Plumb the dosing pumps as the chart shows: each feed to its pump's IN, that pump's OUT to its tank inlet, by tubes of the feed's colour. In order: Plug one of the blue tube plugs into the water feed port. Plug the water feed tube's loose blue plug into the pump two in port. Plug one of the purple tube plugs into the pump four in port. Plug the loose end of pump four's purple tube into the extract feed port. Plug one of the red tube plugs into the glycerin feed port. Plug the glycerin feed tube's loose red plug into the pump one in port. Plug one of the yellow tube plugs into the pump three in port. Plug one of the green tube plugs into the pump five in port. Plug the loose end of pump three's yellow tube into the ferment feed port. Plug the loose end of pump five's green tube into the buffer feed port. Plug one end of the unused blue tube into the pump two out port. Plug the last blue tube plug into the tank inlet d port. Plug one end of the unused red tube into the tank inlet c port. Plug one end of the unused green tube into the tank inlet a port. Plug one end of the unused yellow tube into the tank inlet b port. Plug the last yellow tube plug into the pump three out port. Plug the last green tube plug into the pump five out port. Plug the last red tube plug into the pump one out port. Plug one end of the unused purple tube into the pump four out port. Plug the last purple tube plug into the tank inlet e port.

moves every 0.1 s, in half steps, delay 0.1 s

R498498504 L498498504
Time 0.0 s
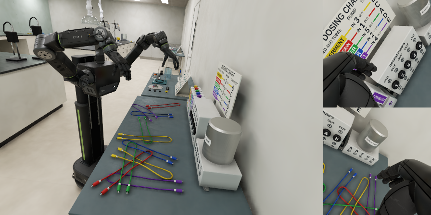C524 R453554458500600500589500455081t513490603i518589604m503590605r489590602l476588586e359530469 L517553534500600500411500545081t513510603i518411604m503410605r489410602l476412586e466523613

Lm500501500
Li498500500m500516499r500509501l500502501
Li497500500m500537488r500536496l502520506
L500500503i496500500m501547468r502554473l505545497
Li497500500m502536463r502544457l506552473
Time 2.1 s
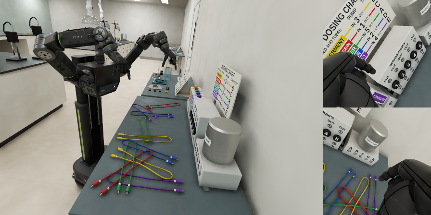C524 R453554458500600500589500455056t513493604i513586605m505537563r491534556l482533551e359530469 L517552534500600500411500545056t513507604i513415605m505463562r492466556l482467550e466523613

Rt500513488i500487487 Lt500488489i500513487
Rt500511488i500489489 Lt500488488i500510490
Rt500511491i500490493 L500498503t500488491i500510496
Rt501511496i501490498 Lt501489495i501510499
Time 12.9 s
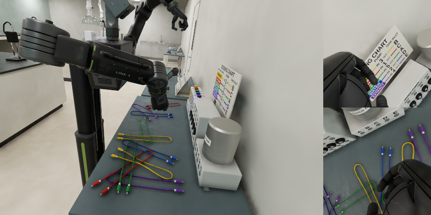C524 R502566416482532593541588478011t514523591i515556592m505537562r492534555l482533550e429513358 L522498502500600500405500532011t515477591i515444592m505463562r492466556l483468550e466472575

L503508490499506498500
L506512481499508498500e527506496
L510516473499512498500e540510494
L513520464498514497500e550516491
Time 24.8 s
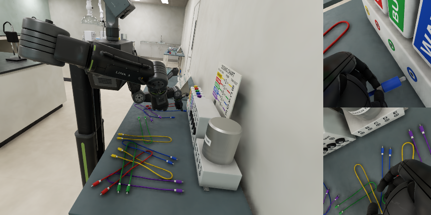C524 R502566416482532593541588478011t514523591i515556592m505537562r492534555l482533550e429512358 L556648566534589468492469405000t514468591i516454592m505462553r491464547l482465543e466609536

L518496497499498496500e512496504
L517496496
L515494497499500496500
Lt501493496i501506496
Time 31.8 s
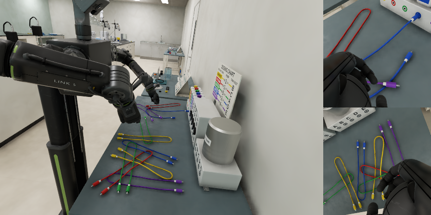C524 R476566385482532593542588478011t514523591i515556592m505537562r492534555l482533550e406512330 L500625536527587460468469410011t514477591i515444591m505463562r492466555l482467550e432550582

B482476500
B490487500
hold
hold
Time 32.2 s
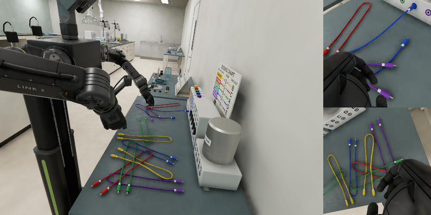C524 R468565376482532593542588478011t514523591i515556592m505537562r492534555l482533550e397513319 L492624528527587460469469410011t514477591i515444591m505463562r492466555l482467550e423549572

hold
hold
hold
hold
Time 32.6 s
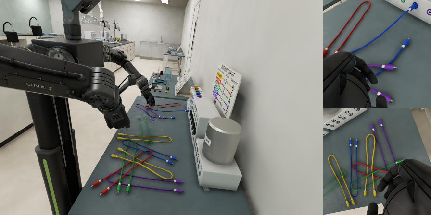C524 R470566378482532593541588478011t514523591i515556592m505537562r492534555l482533550e397513319 L494625529527587459469468411011t514477591i515444591m505463562r492466555l482467550e423550572

hold
hold
hold
hold
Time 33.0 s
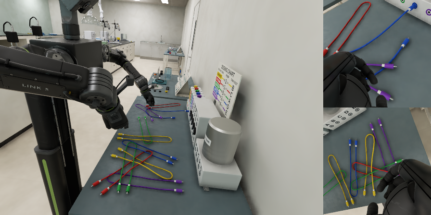C524 R470566377482532593542588478011t514523591i515556592m505537562r492534555l482533550e397513319 L494625528527587460469468410011t514477591i515444591m505463562r492466555l482467550e423550572

hold
hold
L511504509503494498500
L530512521507488495500
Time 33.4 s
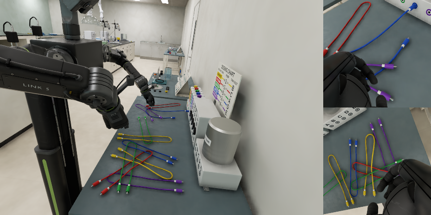C524 R470566377482532593542588478011t514523591i515556592m505537562r492534555l482533550e397512319 L494625529527587460469469410011t514477591i515444591m505463562r492466555l482467550e423550572

L549520531511480495500
L558524537516472491500
L559524539520466490500
L558524537521464492500e534580461
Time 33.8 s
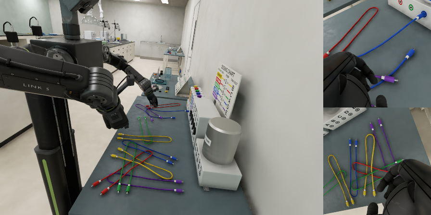C524 R470566377482532593541588478011t514523591i515556592m505537562r492534555l482533550e397513319 L502628534535589470479476405011t514477591i515444591m505463562r492466555l482467550e425558569

L555524529521466492500e560540467
L551526527520468493500e589492476
L553532529521468495500e612462474
L556544534522466497500e623460462
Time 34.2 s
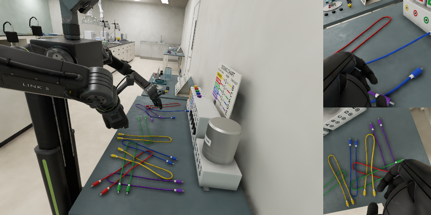C524 R470566377482532593542588478011t514523591i515556592m505537562r492534555l482533550e397512319 L512633540542590488498487401011t514477591i515444591m505463562r492466555l482467550e434567564

L557550535522468497500e609482449
L550552528518476497500e582508446
L538548519513486498500e554522452
L524540510
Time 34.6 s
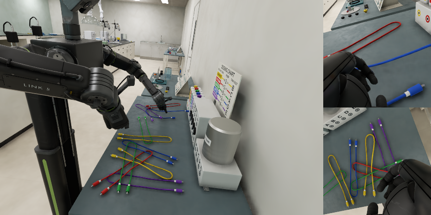C524 R470566377482532593541588478011t514523591i515556592m505537562r492534555l482533550e397512319 L522642546545589505515498401011t514477591i515444591m505463562r492466555l482467550e452563557

L512528504
L503514500500498500500
L500506500
hold
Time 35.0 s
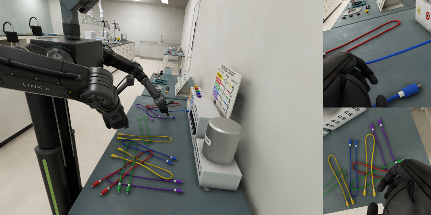C524 R470566377482532593542588478011t514523591i515556592m505537562r492534555l482533550e397512319 L524647547545589508517500401011t514477591i515444591m505463562r492466555l482467550e456566552

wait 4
L497498500
hold
hold
L508506501
L517514503500502500500
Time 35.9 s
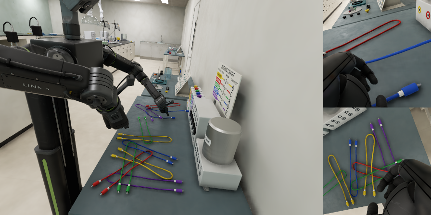C524 R470566377482532593541588478011t514523591i515556592m505537562r492534555l482533550e397512319 L525647546545589508517500401011t514477591i515444591m505463562r492466555l482467550e456566552

L528522505
L531526505
L529528506
L523526505
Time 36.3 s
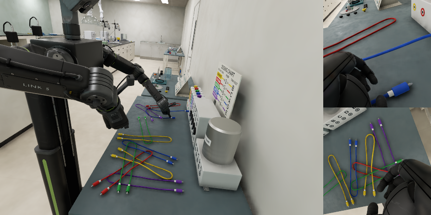C524 R470566377482532593541588478011t514523591i515556592m505537562r492534555l482533550e397512319 L529651547544589508516500401011t514477591i515444591m505463562r492466555l482467550e459569548

L514526502
L507524503t500498500i500502500
L500520500t500498499
L498512501t501495498i501505498m500500498r500500499l500500499
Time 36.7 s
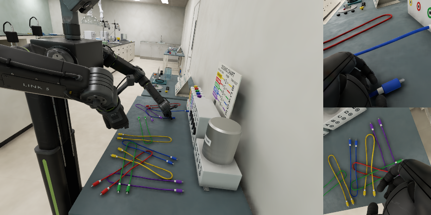C524 R470566377482532593541588478011t514523591i515556592m505537562r492534555l482533550e397512319 L532656548544589508516500401010t514476591i515445591m505463562r492466555l482467550e461572544

L497506500t500501500i500501500m499500500r500500501l501500500
L498502501t500497499i500504499m500500499r500500499l500500499
Lt500501501i499499501m500500501r500500501l500500501
Lt500499500i500502500l499500500
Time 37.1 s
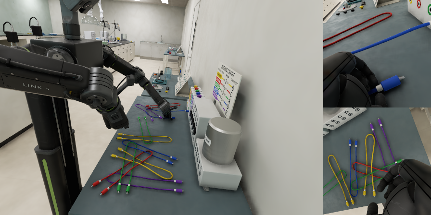C524 R470566377482532593542588478011t514523591i515556592m505537562r492534555l482533550e397512319 L532657548545589508516500401005t514474590i515448591m505464561r492466555l482467550e461573543

Lt501496498i501505498m500500499r500500499l500500499
Lt501491496i502510496m500500497r500500497l501500498
Lt501490496i502510496l501499498
Lt501492497i501507497m500500497r500500498l501499498
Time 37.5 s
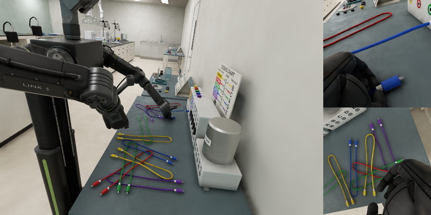C524 R470566377482532593541588478011t514523591i515556592m505537562r492534555l482533550e397512319 L532657548545589508516500401000t515469588i516454589m505464560r492466553l482467548e461573543

Lt499503502i499499502m500500503r500500502l500500502
Lt500498500i500503500m500500502r500500501l500501501
Lt501493497i502508497m500500499r500500499l500500499
Lt501490495i502510495
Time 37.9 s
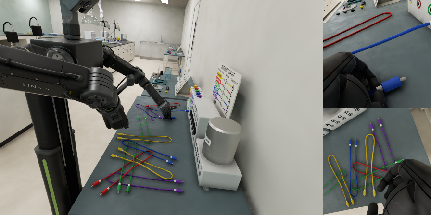C524 R470566377482532593542588478011t514523591i515556592m505537562r492534555l482533550e397512319 L532657548545589508516500401000t515469589i516454590m505464561r492466554l482467549e461573543

Lt501490495r500500498
Lm500500497r500500498l501500498
L497500500i501509495r500500498
Lt501489495m500500497r500500498l500500498
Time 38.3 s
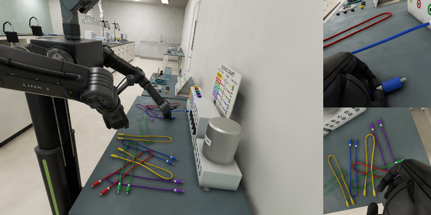C524 R470566377482532593541588478011t514523591i515556592m505537562r492534555l482533550e397512319 L532657548545589508516500401000t515469589i516455590m505464557r492466551l482467546e461573543

L498492501m500500498r500500498l500500498
L498482501i501510495m500500498r500500498
L498470501m500499498r500499498l500499499
L498460501t501489494i501511494l500499499
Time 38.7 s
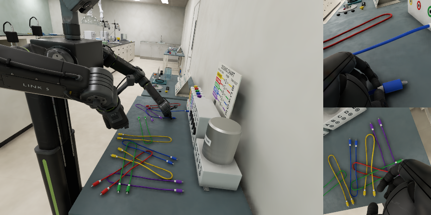C524 R470566377482532593541588478011t514523591i515556592m505537562r492534555l482533550e397512319 L532656548545589508516500401000t515468590i517455591m505463554r492466549l482467544e461573543

L498450501e497470524
L498446501t501488494r499499499l500499499e500466524
L498460501e498476518
hold
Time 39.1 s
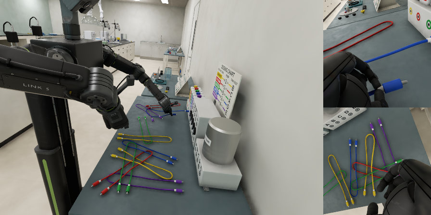C524 R470566377482532593541588478011t514523591i515556592m505537562r492534555l482533550e397512319 L532647548545589508516500401000t515469590i516455591m505463553r492465547l482465543e460568547

Li502511493r500499500
Lt501488493
hold
hold
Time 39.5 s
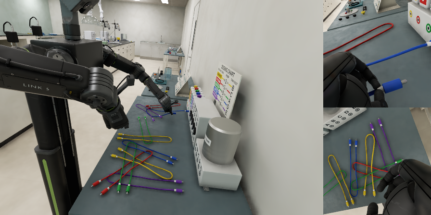C524 R470566377482532593541588478011t514523591i515556592m505537562r492534555l482533550e397512319 L532646548545589508516500401000t515468590i516455592m505463553r491464547l482465543e460567549

L497498500
hold
hold
hold
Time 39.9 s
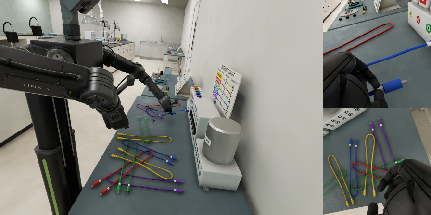C524 R470566377482532593542588478011t514523591i515556592m505537562r492534555l482533550e397512319 L532646548545589508516500401000t515468590i516455592m505463553r491464547l482465543e460567549

hold
L497478495499506498500
L496460488497512500500
L493454476494522502500
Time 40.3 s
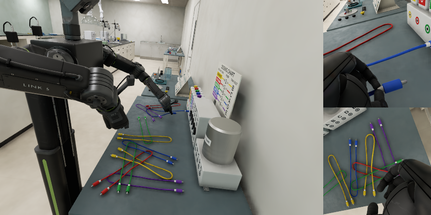C524 R470566377482532593541588478011t514523591i515556592m505537562r492534555l482533550e397512319 L532644547545589507515500401000t515468590i516455592m505463553r491464547l482465543e460566549

L489460464491534501500
L488474455490542503500
L488484452490546503500
L490492451488546504500
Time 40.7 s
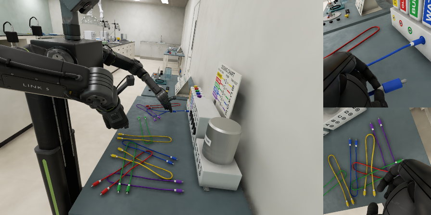C524 R470566377482532593542588478011t514523591i515556592m505537562r492534555l482533550e397512319 L531638540544590493495495400000t515468590i516455592m505463553r491464547l482465543e456562555

L490496451489546505500e486480518
L490500451489546505500
L493502446489546505500
L497506441490546507500
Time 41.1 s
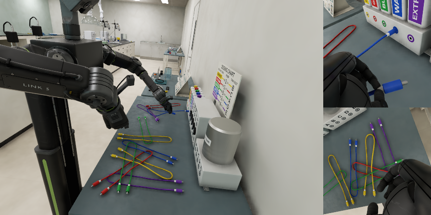C524 R470566377482532593541588478011t514523591i515556592m505537562r492534555l482533550e397512319 L529638531537590477468489406000t515468590i516455592m505463553r491464547l482465543e453559558

L503510432490546507500
L510514417491546509500
L517518407491540509500
L522518411491520509500e543520457
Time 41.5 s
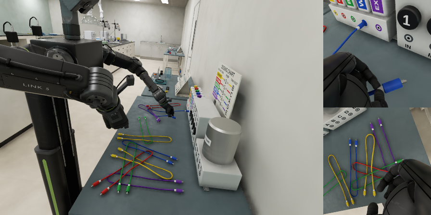C524 R470566377482532593542588478011t514523591i515556592m505537562r492534555l482533550e397512319 L530640518525590463445482418000t515468590i516455592m505463553r491464547l482465543e454559557

L526518430490498507500e545520453
L528514460490476507500e539516458
L529512489492464506500
L530508511493456505500
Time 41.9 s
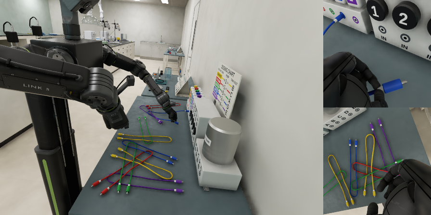C524 R470566377482532593541588478011t514523591i515556592m505537562r492534555l482533550e397512319 L535643507521589459448475419000t515468590i516455592m505463553r491464547l482465543e461562550

L531508520497452502500
L533510523498452501500
L537512521500452500500
L539510517500458500500
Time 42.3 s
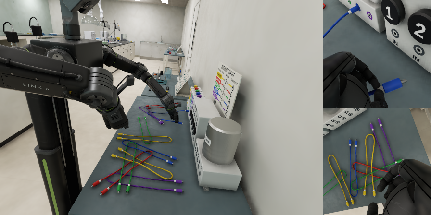C524 R470566377482532593542588478011t514523591i515556592m505537562r492534555l482533550e397512319 L541645510531588464472472408000t515468590i516455592m505463553r491464547l482465543e465566544

L536510513502466499500
L531508510502476499500
L525506507502486499500
L515504504500492500500
